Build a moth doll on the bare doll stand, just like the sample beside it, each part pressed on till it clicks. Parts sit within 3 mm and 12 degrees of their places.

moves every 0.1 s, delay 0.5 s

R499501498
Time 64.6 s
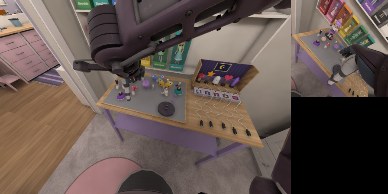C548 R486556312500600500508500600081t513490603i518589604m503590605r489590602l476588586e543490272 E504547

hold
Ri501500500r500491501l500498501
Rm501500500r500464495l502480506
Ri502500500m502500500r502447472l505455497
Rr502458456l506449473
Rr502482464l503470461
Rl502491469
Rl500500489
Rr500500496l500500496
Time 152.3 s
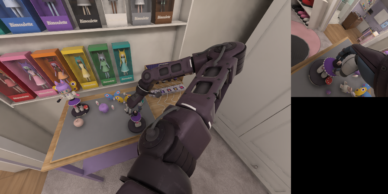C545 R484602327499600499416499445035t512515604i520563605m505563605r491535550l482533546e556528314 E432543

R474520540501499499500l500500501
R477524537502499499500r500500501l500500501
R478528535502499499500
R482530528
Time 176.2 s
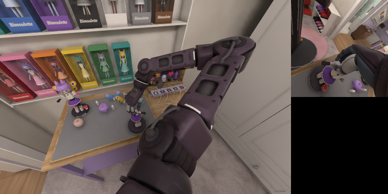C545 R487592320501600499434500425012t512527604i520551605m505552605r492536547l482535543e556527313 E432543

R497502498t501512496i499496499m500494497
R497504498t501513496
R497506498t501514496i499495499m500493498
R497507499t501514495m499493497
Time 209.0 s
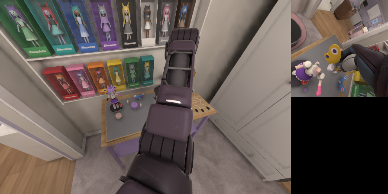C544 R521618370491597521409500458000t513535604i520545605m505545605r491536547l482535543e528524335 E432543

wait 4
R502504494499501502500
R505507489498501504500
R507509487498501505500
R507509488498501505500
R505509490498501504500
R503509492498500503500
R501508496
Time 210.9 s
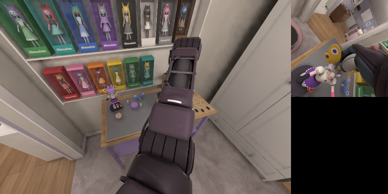C544 R524624364483597517409490460000t513534604i519545605m505544605r491536547l482535543e533530336 E432543

R499505499
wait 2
R499501499
hold
R499502499t502516494i499492497m499493497
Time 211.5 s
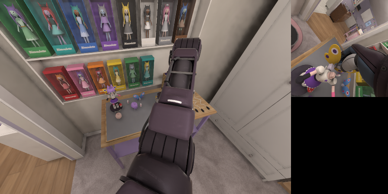C544 R524625364482597517409491460000t513534604i519545605m505544605r491536547l482535543e533531337 E432543

R499504500t502517493i499491496m499492496
R499506500
R499507499
R500506499
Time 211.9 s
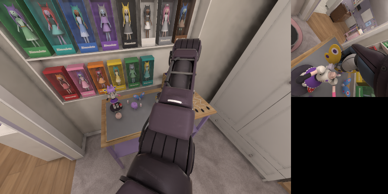C544 R524625364482597517409491460000t513534604i519545605m505544605r491536547l482535543e533531337 E432543

hold
hold
R500509500t503520491i497490496m500490495
R500511500t504526486i496486494m500487493
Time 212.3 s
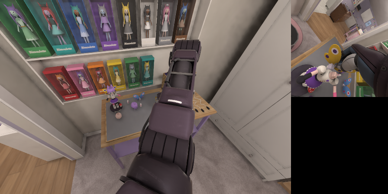C544 R524627364482597517409491460000t513535604i521545605m504544605r491536547l482535543e534532337 E432543

R500511500t504527485i496485493m499486492
Rt505528484i496487494
Rt505528484
Ri498486493
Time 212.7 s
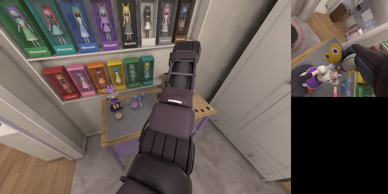C543 R524627365482597518409491460000t512535604i521545605m504544605r491536547l482535543e534533338 E432543

Ri495487494
R501511500t506536475i494483490m497483489
R501514500t506537473i494482490m497481488
R501515499
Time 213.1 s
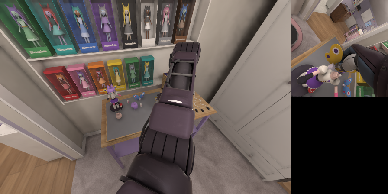C543 R524628365482597518409490460000t512536603i520544605m506544604r491536547l482535543e534534338 E432543

Ri495481489
hold
hold
R501509501
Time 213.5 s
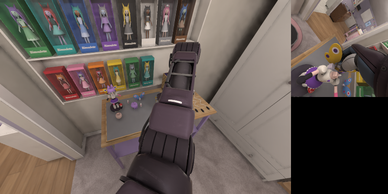C543 R524628365482597518409490460000t513537603i521544604m506544604r491536547l482535543e535534338 E432543

R500505500
R500503500
R500502500t505529482i496485493m498485492
R500501499t501511495i499495498m499495497
Rt500499500i499501500m500501500
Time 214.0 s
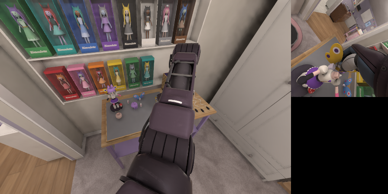C543 R524628365482597518409490460000t512538603i520544604m505544604r491536547l482535543e535534339 E432543

Rt499498500i499502500m500502500
Rt500498500i500502500m500502500
Ri500501499
hold
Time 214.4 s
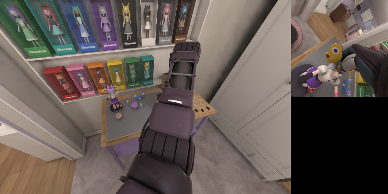C543 R524627365482597518409490460000t513536603i521545605m506544605r491536547l482535543e534533337 E432543

Ri499501499m500500499
hold
R499498499
R499485499i500499500e493486498
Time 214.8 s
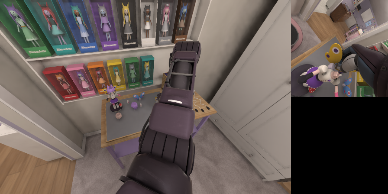C544 R524628364482597518409491460001t513534603i520548605m505547605r491536547l482535543e534533337 E432543

R499473499e491477495
R499477500e499480493
Rt500499500i500499501e510490492
Rt500498500i500501501m500501501r500498502l501498502e515497493
Rt500497501r500498505l500498504e517498492
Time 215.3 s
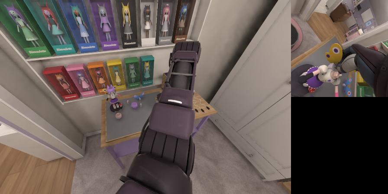C544 R524627364482597517409491460002t513533603i519548604m505547604r491536547l482535543e533531337 E432543

R497496499499501500500t500489501i500510500m500510501r500499504e514493491
R488478500499505499500t500477501i501522501m500522501e506479487
R476468502498509498500t500471500i500528500m500528500r500500502l501500501
R459478503496516497500i500520500m500520500l501500501
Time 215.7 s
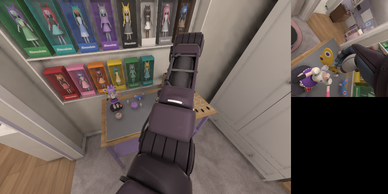C544 R524620364482597518409491460002t513533603i519547605m505548604r491536547l482535543e536526334 E432543

R447498505494521496500r500500502l501500501
R442514507493524496500t500496500r500500502l500500501
R443522508493525497500l500500502
R445526507493526498500r500500502
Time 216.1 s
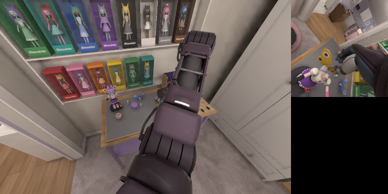C544 R521614365484597517407491464034t513517605i520563606m506563606r492534551l482533547e538520329 E432543

R447528506494525498500
R447530506495525499500
R448532506495525499500
R449533506495524500500
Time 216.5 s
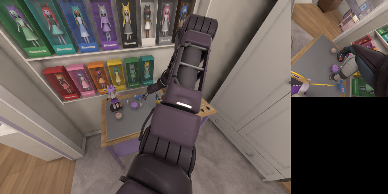C544 R502614367494599512400495492065t512500604i520578605m506578605r492534554l482533548e532518331 E432543

R449533506496521501500e507563513
R449534506498515501500
R452535506500508501500e507598499
R456538506500503500500e495600490
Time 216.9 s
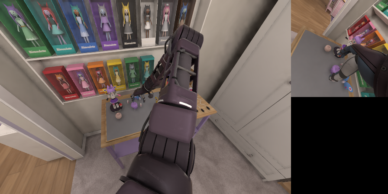C544 R481625370499600505404498527065t512500605i520578605m506578605r492534555l482533550e530530337 E432543

R457538504
R466536502
R477530500
R489518499
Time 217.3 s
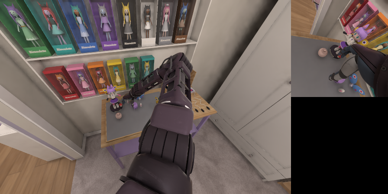C544 R462637372500600500413500549065t512500605i520578605m506578605r492534555l482533550e533561340 E432543

R496507499
hold
hold
hold
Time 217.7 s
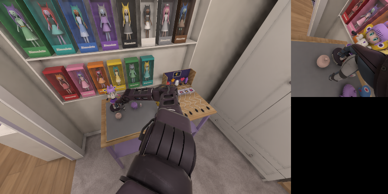C544 R447651374500600499414501551065t512500605i520578605m506578605r492534555l482533550e524587336 E432543

hold
hold
R497503493
R494506488
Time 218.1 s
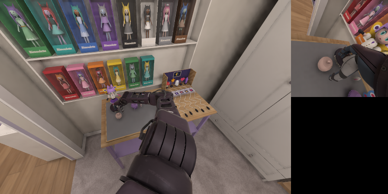C544 R445653374500600500414500551065t512500605i520578605m506578605r492534555l482533550e523589336 E432543

R493507486
R494508488t500504500i500495500m500495500
R497515493
R499522496t500504500
R500521499t500504500m500498500
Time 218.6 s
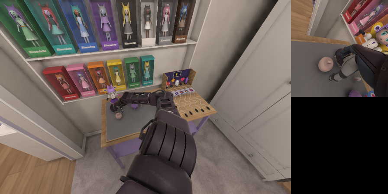C544 R444654372500600500414500550065t512500605i520578605m506578605r492534555l482533550e522590335 E432543

R500516499t500502500m499500500
R500508500m500501500
hold
hold
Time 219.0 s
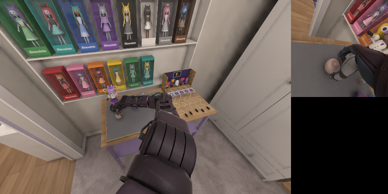C544 R443660369500600500414500551057t513504605i520573605m505574605r492534555l482533550e521594333 E432543

R499501499t500505500i500494500m500494500
Rt500511500i500488500m500488500
Rt500501500i500499500m500497500
Rt500505500i500499500m500499500r500500499
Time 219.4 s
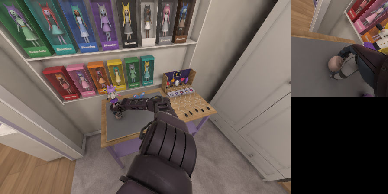C544 R443664369500600500414500551055t513506605i520573605m505574605r492534555l482533550e520596332 E432543

Rt501511499i499497500m500498499r500500497l500500498
Rt501514498i499494499m500495498l501500498
Rm500494498
Rt500513498i500491499m500491499r500500498l501501498
Rm500492499r500500498
Rr500500498l500500498
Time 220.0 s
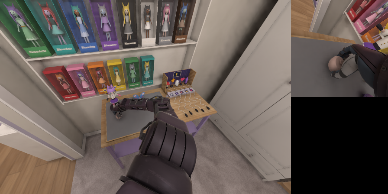C544 R443664369500600500414500551045t513511605i520568606m505568605r492534555l482533550e519596332 E432543

Rt501514498i499493499r500500498l500500498
hold
R501492499r500500498l500500498
R503478499
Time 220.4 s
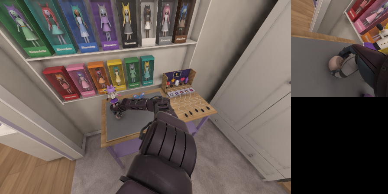C544 R443664369500600500414500551043t513512604i520567605m505568605r492534552l483533547e520596332 E432543

R510464499500503500500
R520456499500509500500
R530454499500514500500r500501499l500501499
R537456499500517500500
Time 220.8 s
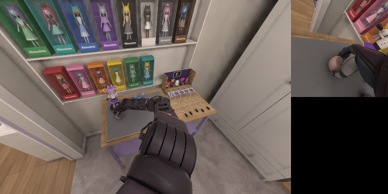C544 R443663369500600500414500551042t512512604i520567605m506567605r492534549l482533544e520595332 E432543

R537461498500517500500
R533468495500514500500
R529473493499512500500r499501499l500501500e481405505
R538471498499515499500
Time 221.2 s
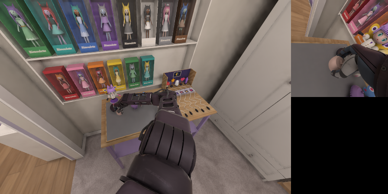C544 R450647369500600500420500559042t512512604i520567605m506567605r492534548l482533543e530582336 E432543

R546470499499517500500
R551469499499518499500
R552469498500519500500
R551470498500519499500
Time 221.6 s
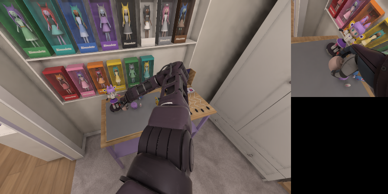C544 R464633368499600501433499574042t512512604i520567605m506567605r492535547l482534543e529546341 E432543

R551471498500518499500
R551472499500518499500e513459469
R552473498500518500500e512462468
R553475498499518500500
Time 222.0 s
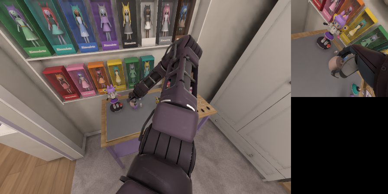C544 R482621368499600500452499588042t512512604i520567605m506567605r491535547l481535543e534527335 E432543

R552477498499518500500
R553481498500518499500
R555485498500518499500
R554497498500517499500
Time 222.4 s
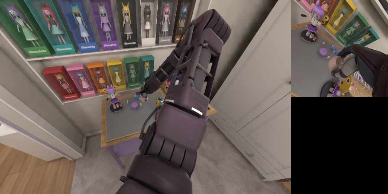C544 R502610367499600501475499597042t512512604i520567605m506567605r491535547l481535543e541512323 E432543

R550510499500516499500
R536522499500512500500
R520527499
R506521499
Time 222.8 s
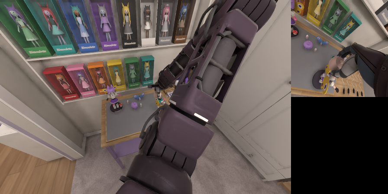C544 R524602367499600500499500600042t512512604i520567605m506567605r491535547l481535543e546504312 E432543

R500510499
R498502499500500499500
hold
hold
